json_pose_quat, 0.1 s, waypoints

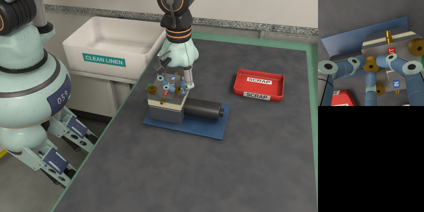R 484 -76 136, 0 0 -100, -65 76 0, 19, tips 0 -18 146, 15 9 146, -15 9 146. Base. Camera 595 -674 603, -21 73 -66, 97 23 -6
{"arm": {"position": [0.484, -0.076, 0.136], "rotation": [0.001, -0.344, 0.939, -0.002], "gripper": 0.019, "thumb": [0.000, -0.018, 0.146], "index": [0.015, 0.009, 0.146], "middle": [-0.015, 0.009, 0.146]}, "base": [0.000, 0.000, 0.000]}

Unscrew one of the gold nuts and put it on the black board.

{"arm": {"position": [0.483, -0.076, 0.136], "rotation": [0.001, -0.566, 0.824, -0.001], "gripper": 0.005, "thumb": [0.000, -0.003, 0.138], "index": [-0.003, -0.004, 0.134], "middle": [0.004, -0.001, 0.135]}}
